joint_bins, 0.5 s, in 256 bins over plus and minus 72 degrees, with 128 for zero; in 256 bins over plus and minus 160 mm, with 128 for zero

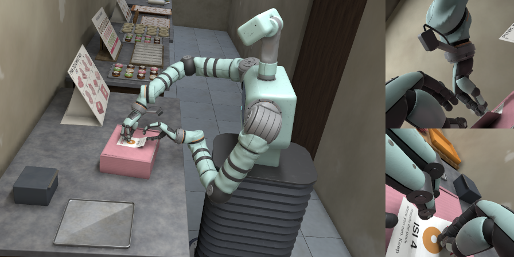R joints 78 43 -80 92 81 -40 25, 532 -3 891, 6 9 -99, 53 84 11, 0, tips 11 37 103, 17 38 104, 4 41 104. L joints 23 4 -58 101 -53 -93 104, 456 -4 924, 87 18 -46, -45 -9 -89, 21, tips 13 -21 104, 18 -54 105, 4 -54 105. Torso joints 248. Base. Camera 255 1302 1676, 1 -88 -47, -99 -8 13

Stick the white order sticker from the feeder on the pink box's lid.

128 128 128 127 129 128 127 0 128 128 128 128 128 128 128 128 128 127 129 128 131 128 128 127 55 128 128 129 128 128 128 128 128 128 128 128 128 128
